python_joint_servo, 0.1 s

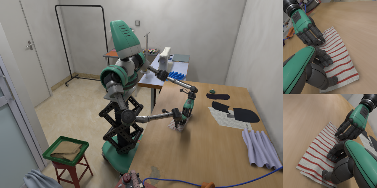R joints 46 36 -48 84 82 -65 -52, 513 -101 820, 2 5 -100, 20 98 5, 34, tips 15 22 125, 21 72 125, 4 71 125, -12 72 122, -28 74 109. L joints 60 18 -54 54 89 -79 -80, 546 59 821, -1 -5 -100, 19 98 -5, 34, tips 15 -22 125, 21 -71 125, 4 -72 125, -13 -72 122, -28 -75 109. Torso joints 274. Base. Camera 616 -1192 1731, -30 81 -51, 94 34 -1
right.servo_j([0.798, 0.624, -0.839, 1.465, 1.426, -1.132, -0.914])
right.gripper.move(0.034)
right.move_thumb(0.015, 0.022, 0.125)
right.move_index(0.021, 0.072, 0.125)
right.move_middle(0.004, 0.071, 0.125)
right.move_ring(-0.012, 0.072, 0.122)
right.move_little(-0.028, 0.074, 0.109)
left.servo_j([1.049, 0.321, -0.936, 0.951, 1.554, -1.373, -1.392])
left.gripper.move(0.034)
left.move_thumb(0.015, -0.022, 0.125)
left.move_index(0.021, -0.071, 0.125)
left.move_middle(0.004, -0.072, 0.125)
left.move_ring(-0.013, -0.072, 0.122)
left.move_little(-0.028, -0.075, 0.109)
torso.move(0.274)
base.move(0.000, 0.000, 0.000)

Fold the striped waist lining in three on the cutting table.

right.servo_j([0.798, 0.623, -0.839, 1.462, 1.425, -1.131, -0.915])
right.move_little(-0.027, 0.074, 0.109)
left.servo_j([1.049, 0.319, -0.936, 0.947, 1.554, -1.372, -1.395])
left.move_thumb(0.015, -0.023, 0.124)
left.move_index(0.021, -0.072, 0.125)
left.move_ring(-0.013, -0.073, 0.122)
